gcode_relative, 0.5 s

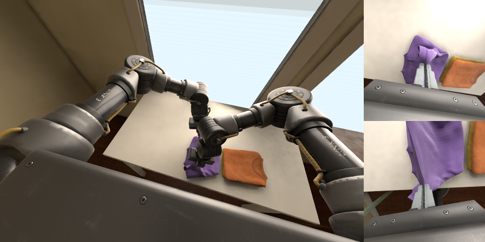R 328 -10 155, 4 11 -99, 8 -99 -10, 4. L 490 2 160, -4 -14 -99, 9 -99 14, 5. Base. Head 14 54. Camera 121 19 783, 56 14 -81, 25 -97 0

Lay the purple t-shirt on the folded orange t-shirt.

T1 G91 G1 X5.4 Y-64.0 Z39.1 A1.0 B0.0 C0.3 S4.6
T2 G91 G1 X5.4 Y-61.6 Z35.0 A-3.6 B-0.4 C0.1 S4.1
